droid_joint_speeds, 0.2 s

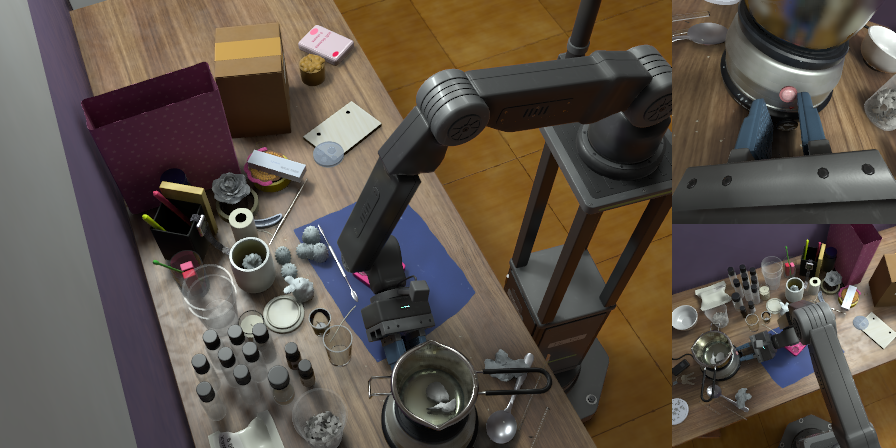R joints -5 69 89 89 72 -4, 411 213 783, 2 96 -29, 89 11 43, 27. Camera 577 624 1873, -9 -53 -84, -97 25 -5

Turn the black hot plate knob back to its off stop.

[0.13, -0.13, 0.17, -0.03, -0.07, 0.03, 0.48]
